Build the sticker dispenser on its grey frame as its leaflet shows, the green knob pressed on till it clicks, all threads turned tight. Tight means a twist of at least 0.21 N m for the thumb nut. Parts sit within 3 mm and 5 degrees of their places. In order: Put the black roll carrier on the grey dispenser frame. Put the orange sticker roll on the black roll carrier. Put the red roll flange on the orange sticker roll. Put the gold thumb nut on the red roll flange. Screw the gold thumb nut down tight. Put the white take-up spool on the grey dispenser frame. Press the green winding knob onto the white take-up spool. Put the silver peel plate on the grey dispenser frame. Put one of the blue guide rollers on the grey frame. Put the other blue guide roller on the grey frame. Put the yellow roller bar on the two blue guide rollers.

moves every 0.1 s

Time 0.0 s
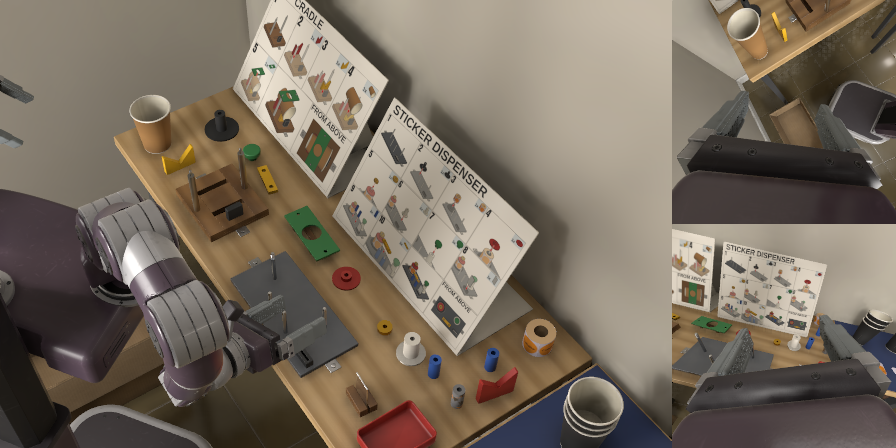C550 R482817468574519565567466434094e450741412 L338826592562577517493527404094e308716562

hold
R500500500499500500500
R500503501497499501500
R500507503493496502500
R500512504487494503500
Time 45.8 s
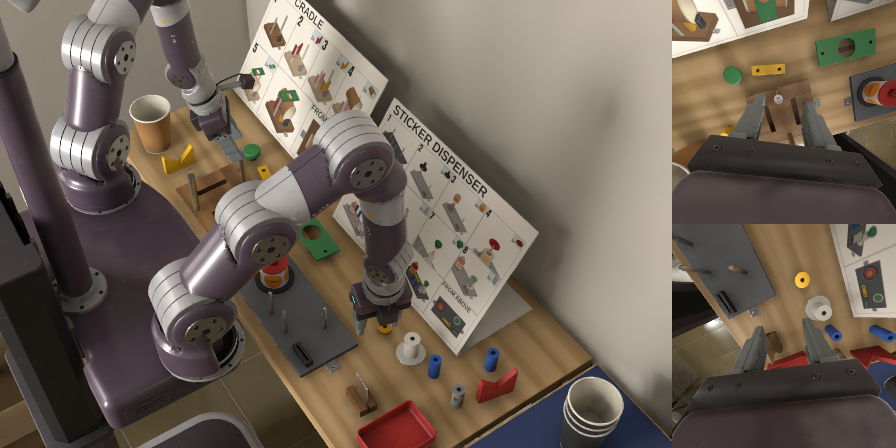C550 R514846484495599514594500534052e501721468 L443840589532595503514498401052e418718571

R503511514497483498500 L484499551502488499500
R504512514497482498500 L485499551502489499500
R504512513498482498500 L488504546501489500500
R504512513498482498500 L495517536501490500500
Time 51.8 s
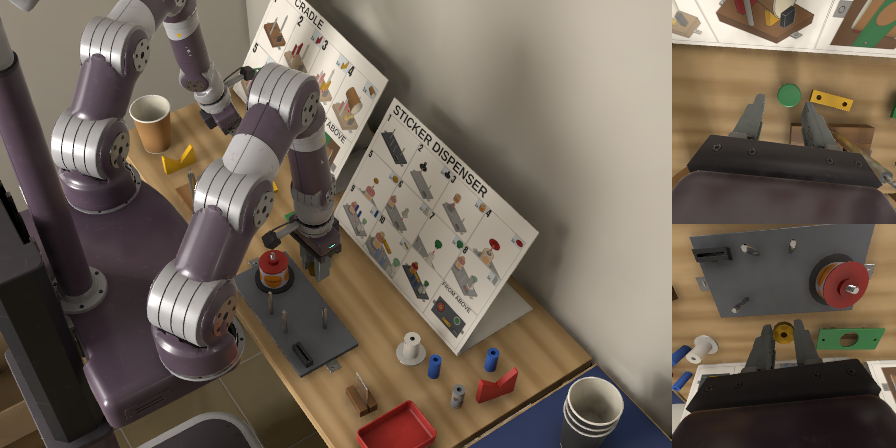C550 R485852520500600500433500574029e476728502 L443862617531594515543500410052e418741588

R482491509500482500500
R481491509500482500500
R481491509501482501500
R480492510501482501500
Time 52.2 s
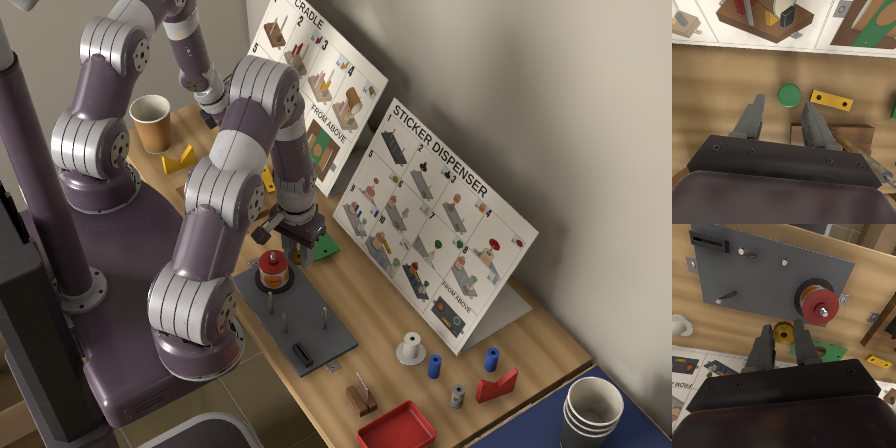C550 R477849525500600500415500553029e469726503 L443862617531594515543500410052e418741588

R479492510500482500500
R478494511500483500500
R477497512500483501500
R482504508500486501500
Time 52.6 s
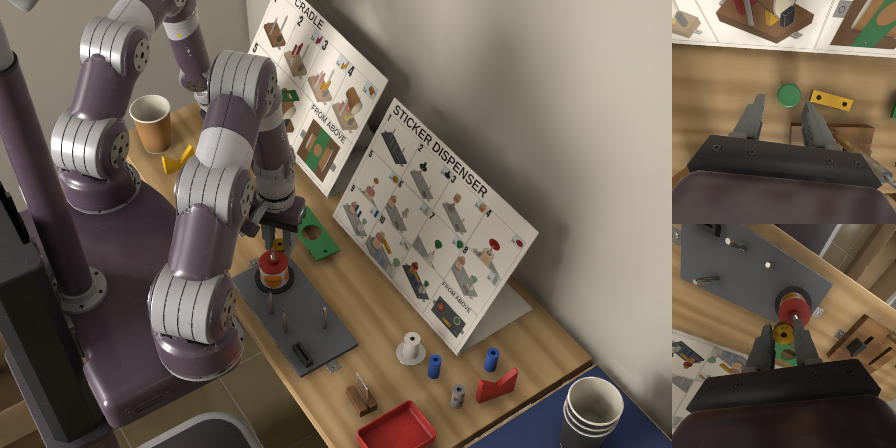C550 R468847530500600500404500529029e461725505 L443862617531594515543500410052e418741588

R490510504501492500500
R496509501501496500500
R499505499
L500499498
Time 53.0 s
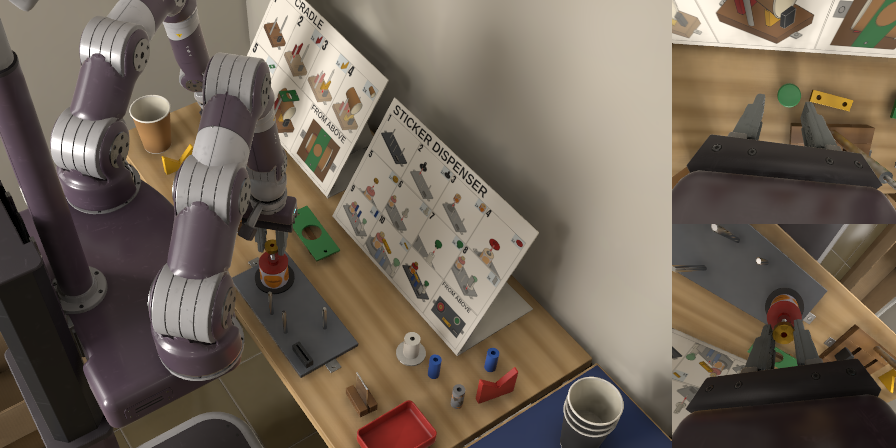C550 R465850531500600500402500521029e459728507 L443862617531594515543500410052e418741588

hold
hold
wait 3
R500500498
R499503498
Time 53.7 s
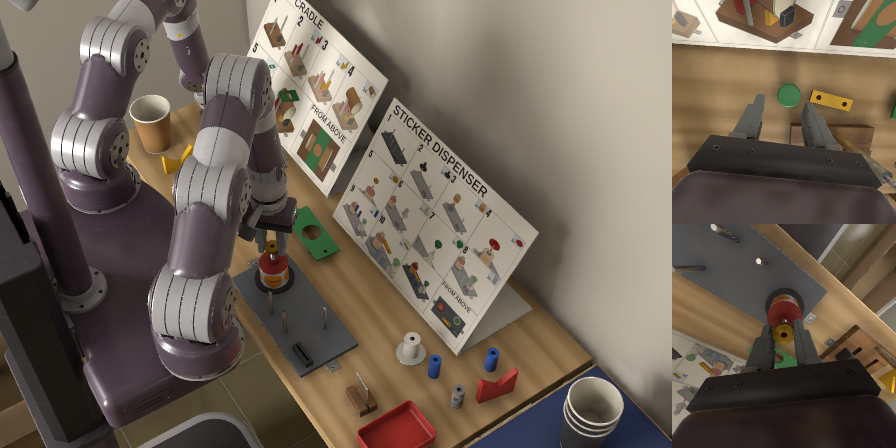C550 R465851531500600500402500521029e459728507 L443862616531594515543500410052e418741588

R499504499
R499504499
R500504499
R500504499
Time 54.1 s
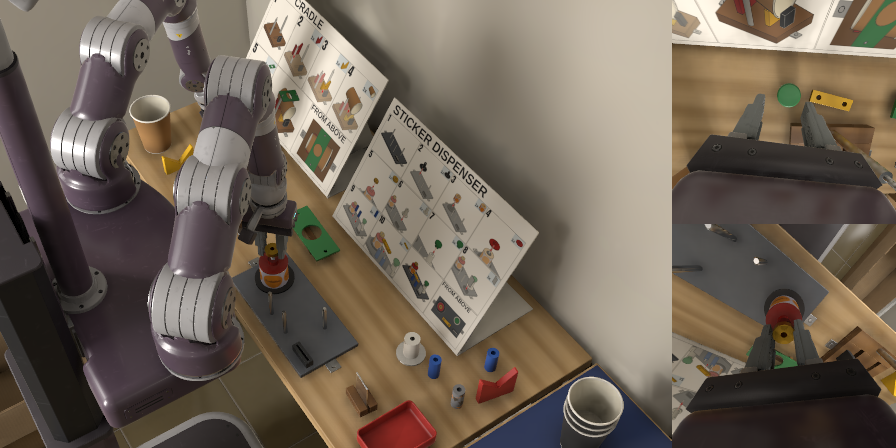C550 R465853531500600500402500521029e460730508 L443862616531594515543500410052e418741588

R500504498
R499504498
R499504499
R500505499
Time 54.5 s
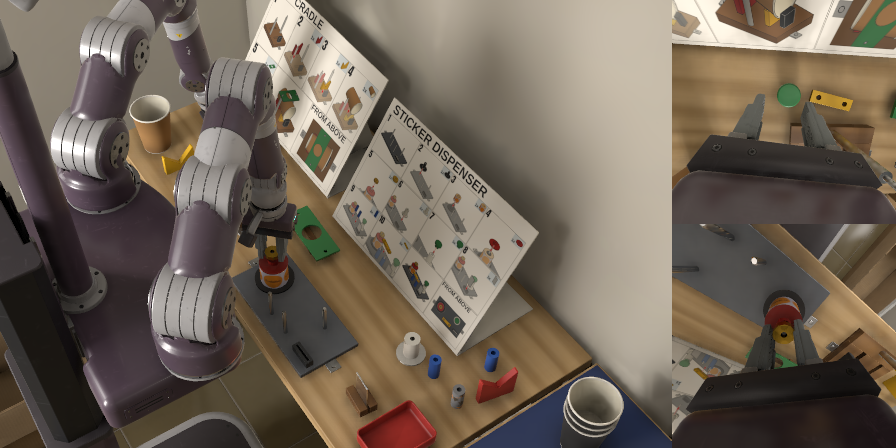C550 R465855531500600500402500521029e460732509 L443862616531594515543500410052e418741588

R500504499
R500499499
hold
hold
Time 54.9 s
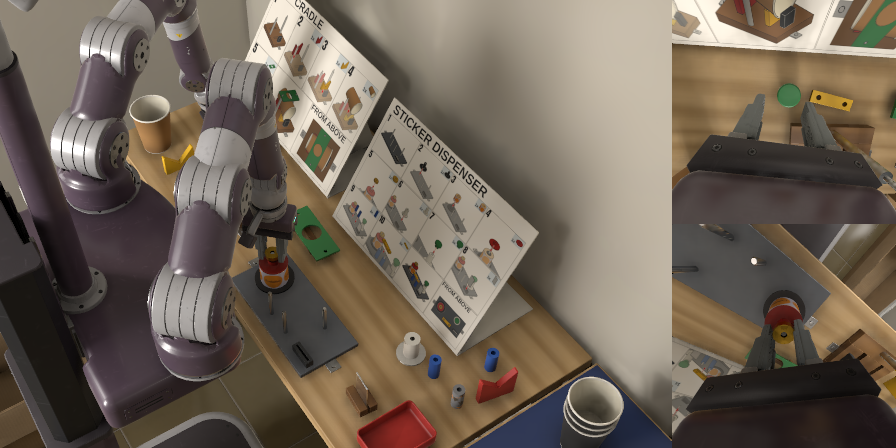C550 R465856531500600500402500521029e460732510 L443862616531594515543500410052e418741588

hold
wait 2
R500499499500523499500
R500499499500546499500
R500499499501554499500
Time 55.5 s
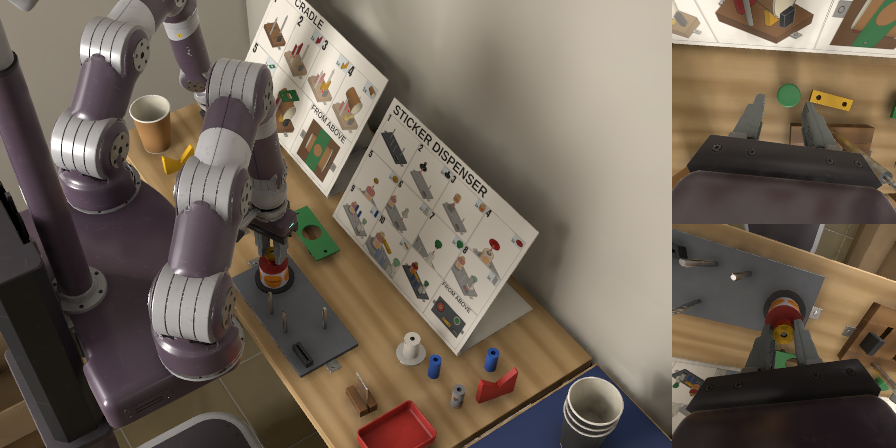C550 R465856531500600500421500561029e460732510 L444862616531594515543500410052e418741588

R500499499500553499500
R500499499500553499500
R500499499500554499500
R500499499500553499500
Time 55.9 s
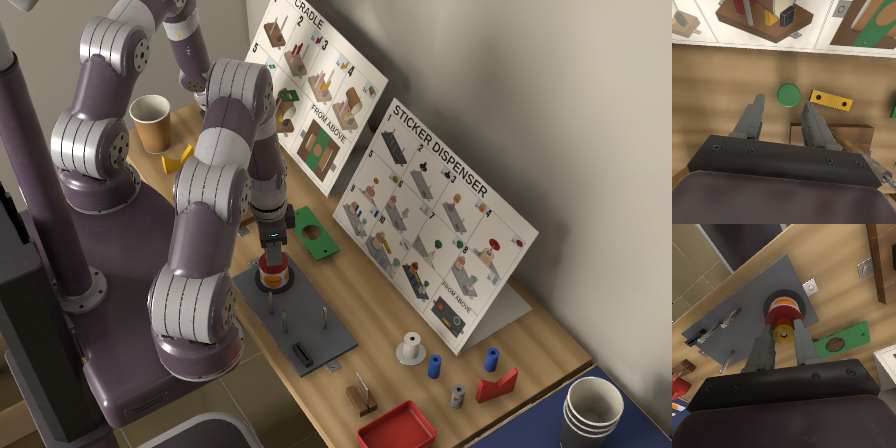C550 R465856531500600500489500599029e460732509 L443862616531594515543500410052e418741588

R500499499500553499500
R500499499499554499500
R500499499499554499500
R500499499500554499500
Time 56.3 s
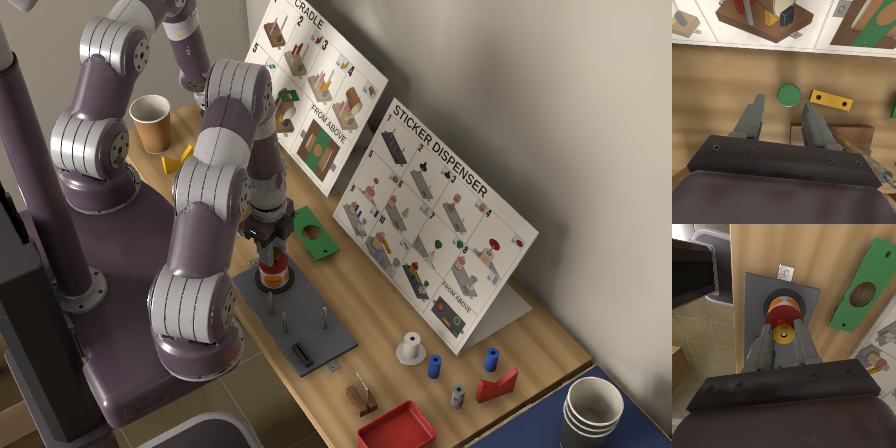C550 R465856531500600500557500582029e460732509 L443862616531594515543500410052e418741588

R500499499500554499500
R500499500500554499500
R500499500500550499514
R500499500500531499500
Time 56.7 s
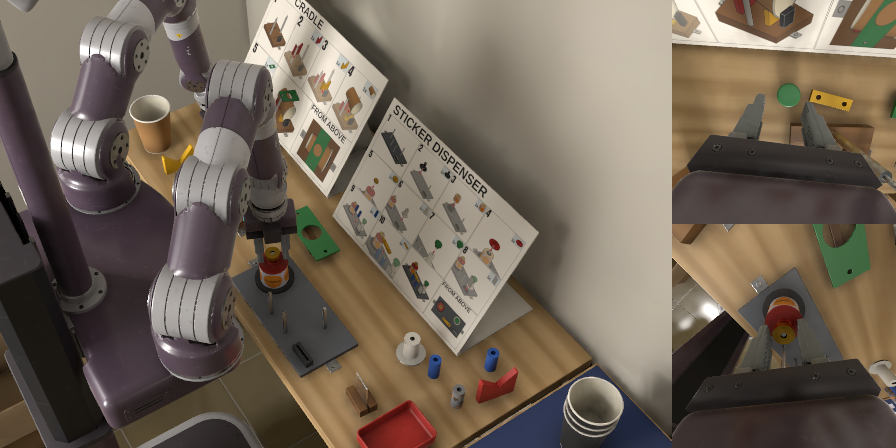C550 R465856532500600499599500511043e460733509 L443862616531594515543500410052e418741588

R500499499500511500500
hold
R500499498501496500500
R499500498501477500500
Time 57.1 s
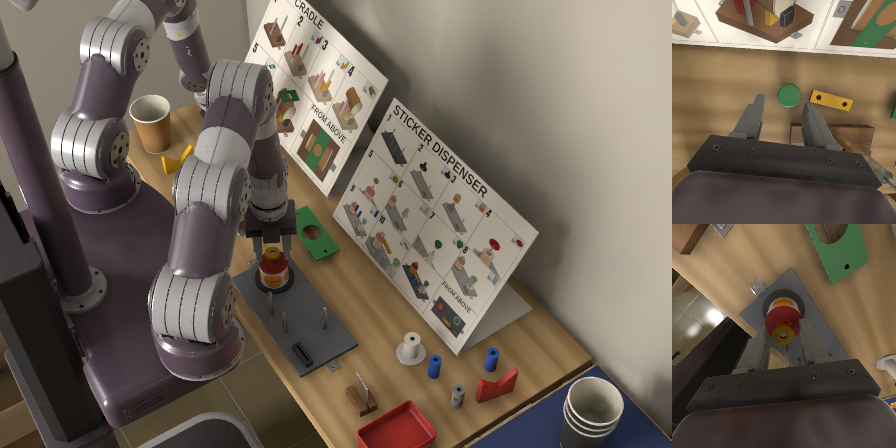C550 R465856531500600500599500514043e460732509 L443862616531594515543500410052e418741588

R499500498500457500500
R500499499500448500500
R500499499500447501500
R500499499500446501500
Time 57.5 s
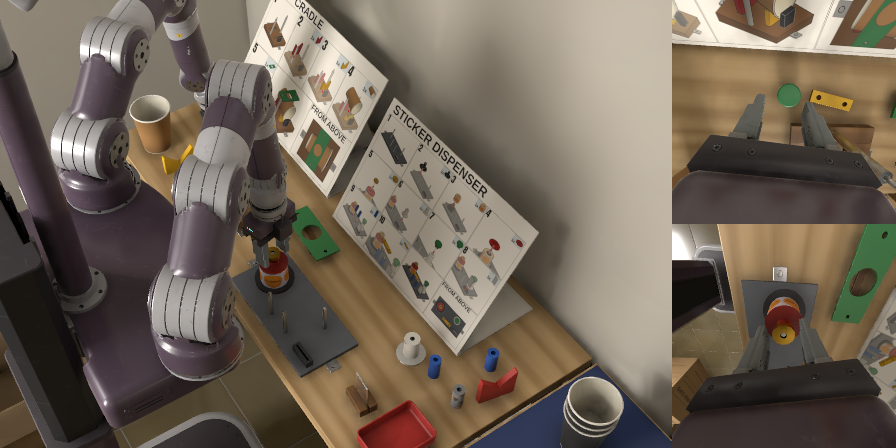C550 R465856531500600499561500579043e460733509 L443862616531594515543500410052e418741588

R500499499500446501500
R500499499501446501500
R500499498501447501500
R500499498500447500500
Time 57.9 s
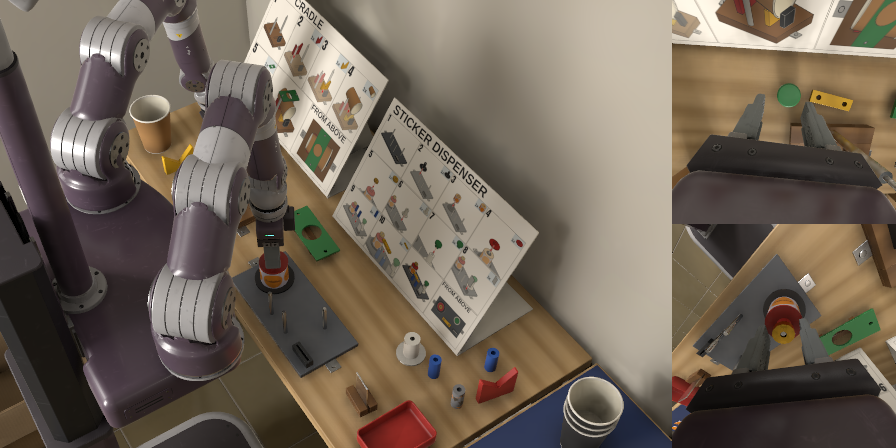C550 R465856531500600500485500599043e460732509 L443862616531594515543500410052e418741588

R499499499500446500500
R499499499500446501500
R500500499500447501500
R500500499500447500500
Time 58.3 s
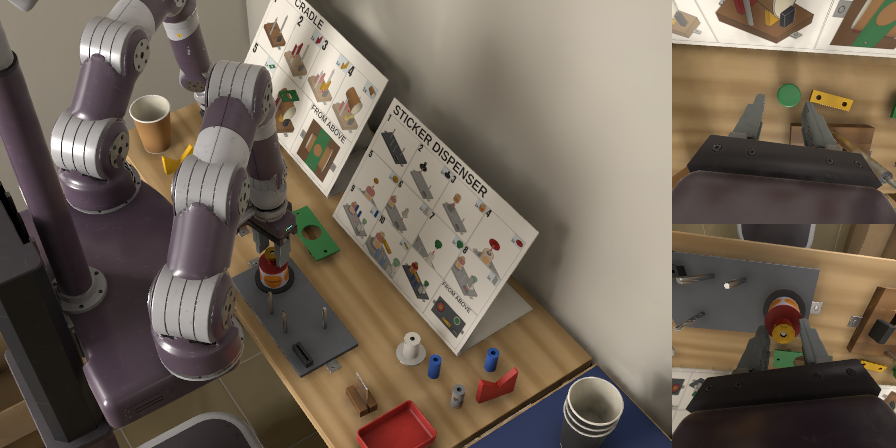C550 R465856532500600500424500565043e460733509 L443862616531594515543500410052e418741588

R500499498500446500500
R500499498500446501500
R500499499500447501500
R499499499500447501500
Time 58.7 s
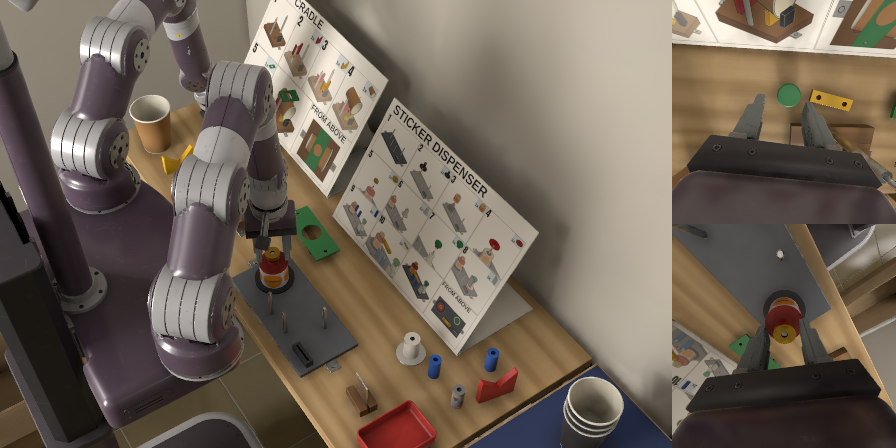C550 R465856531500600500401500489043e460733509 L443862616531594515543500410052e418741588

R499499499501446500500
R500499499501446500500
R500499499500446501500
R500499499500446501500
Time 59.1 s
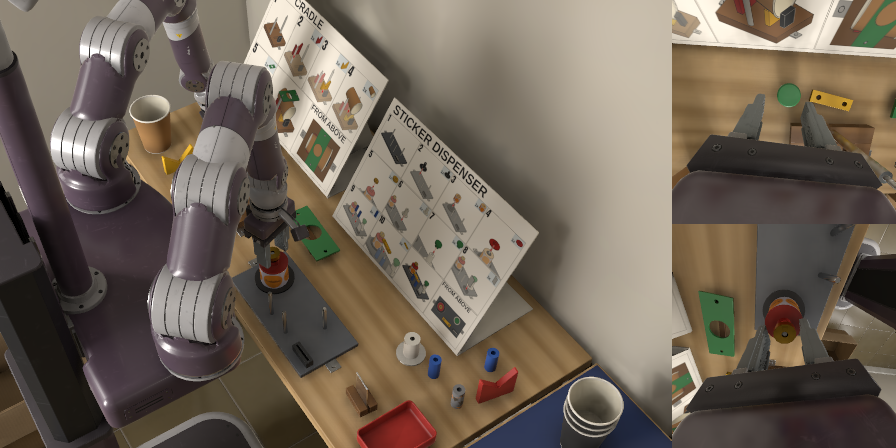C550 R465856532499600500440500420043e460733509 L443862616531594515543500410052e418741588

R500500498500447500500
R500499498501446500500
R499499498500446501500
R499499499500447501500
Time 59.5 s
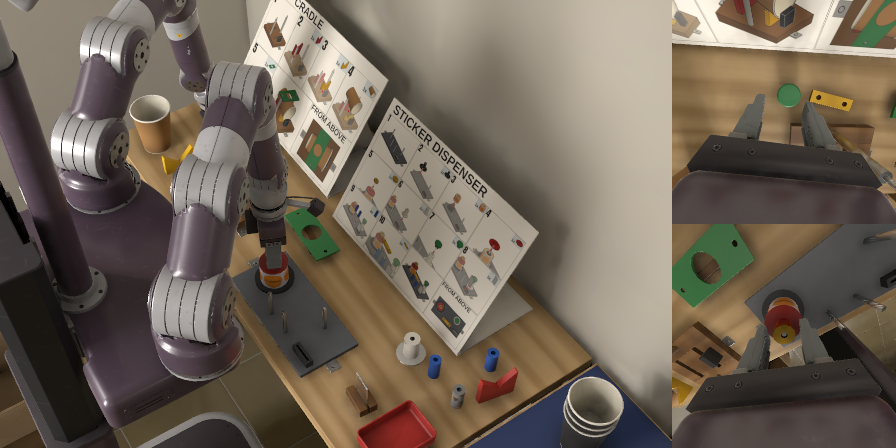C550 R465856531499600499527500404043e460733508 L443862616531594515543500410052e418741588

R500500499501447501500
R500499499501447500500
R500499499500450500500
R500499499500468500500
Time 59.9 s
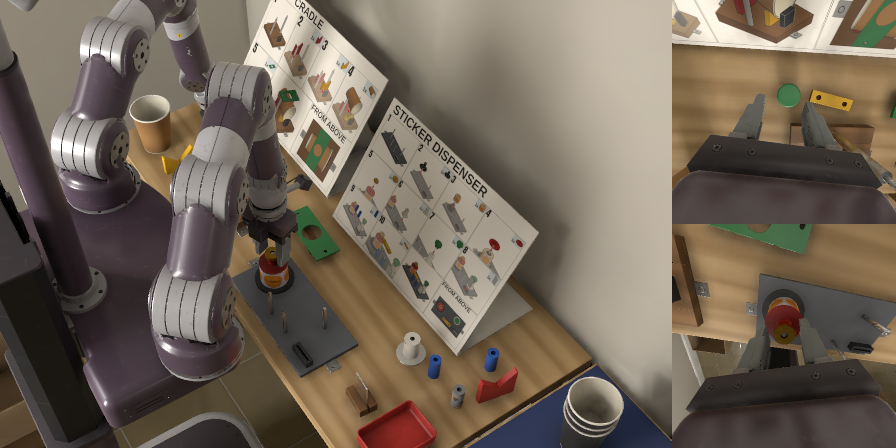C550 R465856531500600499582500442043e459733508 L443862616531594515543500410052e418741588

hold
hold
hold
R499499499500500500460
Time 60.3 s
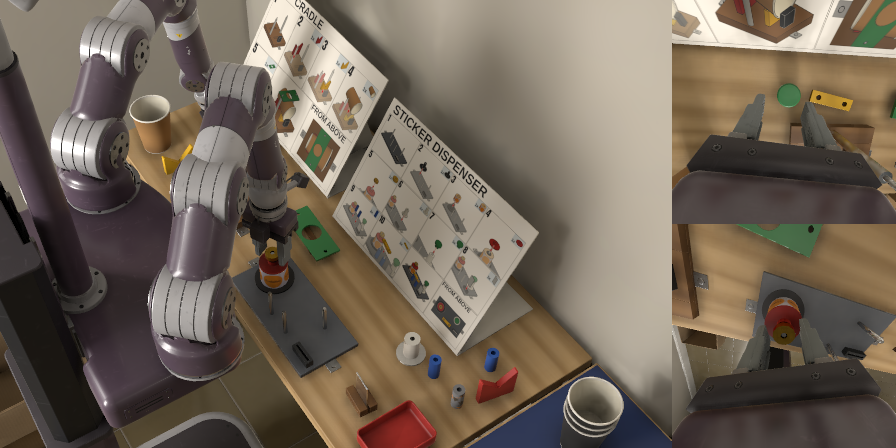C550 R465856531500600499587500451042e459733508 L443862616531594515543500410052e418741588

R499500499500500500460
R500500498500500500471
hold
R500500499500512500500
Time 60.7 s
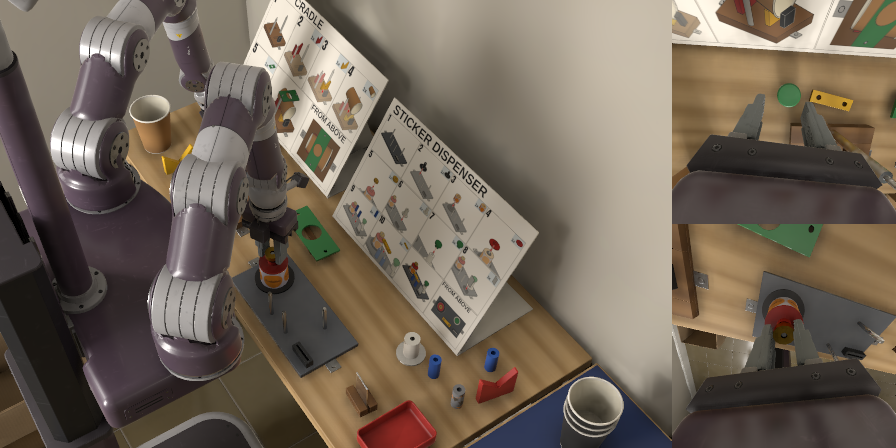C550 R465856531500600499587500451029e459733508 L443862616531594515543500410052e418741588

R500500499500534500500
R500500499500549499500
R500500499500553499500
R500500499500554499500
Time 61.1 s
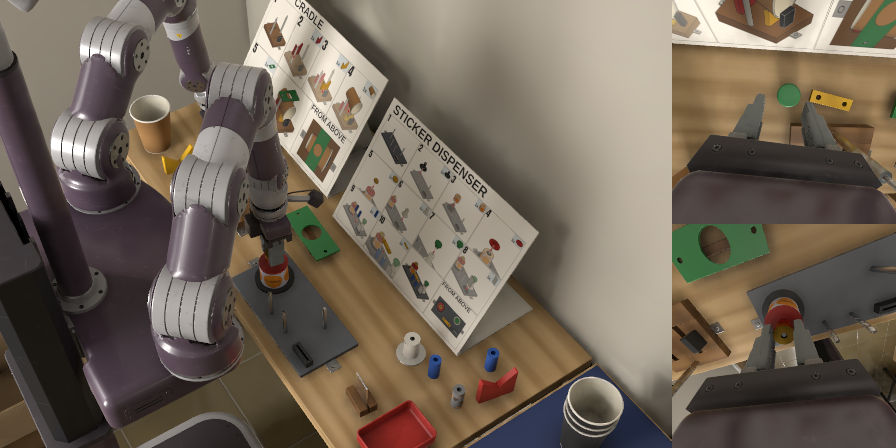C550 R465856531499600500532500405029e460733508 L443862616531594515543500410052e418741588

R499500499500554499500
R499500499500554499500
R499500499499554499500
R499500499499554499500
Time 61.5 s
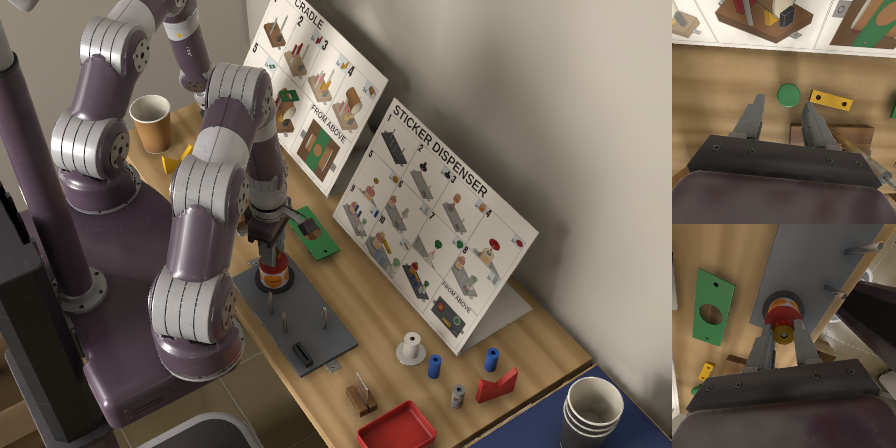C550 R465856531500600500462500408029e460733508 L444862616531594515543500410052e418741588

R500499499500553499500
R500499500500554499500
R500499500500554499500
R500499500500553499500
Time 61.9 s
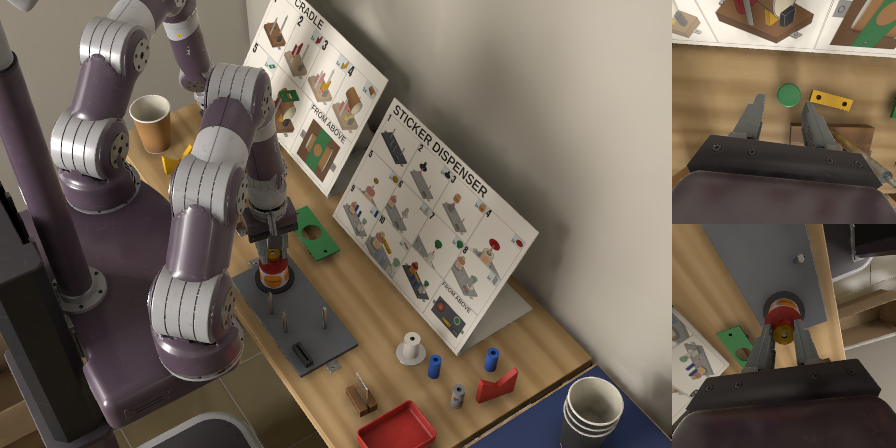C550 R465856531500600499403500474029e459733508 L443862616531594515543500410052e418741588

R500499500500554499500
R500499500500553499500
R500499500501553498500
R500499500500554498500
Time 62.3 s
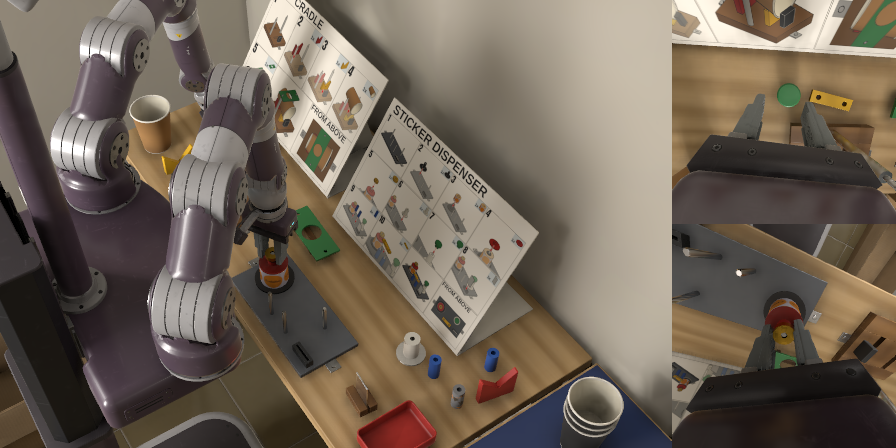C550 R465856531500600500410500543029e459733508 L443862616531594515543500410052e418741588

R501499500500553499500
R501499500500553499500
R501499500500553498500
R501499499500553498500
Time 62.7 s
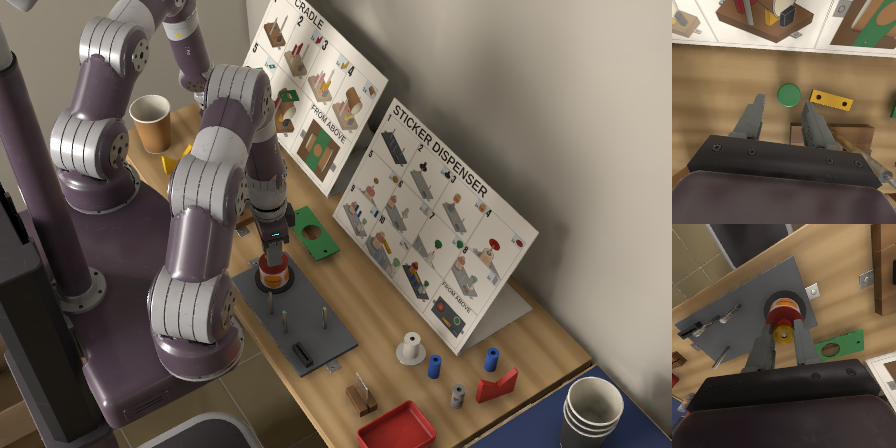C550 R464856531500600500469500595029e459733508 L443862616531594515543500410052e418741588

R501499499500553499500
R501499499499553499500
R501499499499554499500
R501499499500554499500
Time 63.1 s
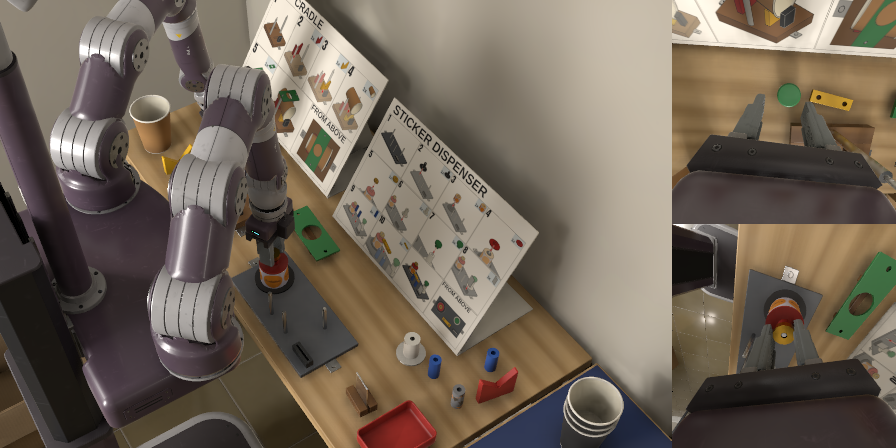C550 R464856531500600500548501588029e459733508 L443862616531594515543500410052e418741588

R501499499500553499500
R501499499499553499500
R500499499499554498500
R500499499500542498514
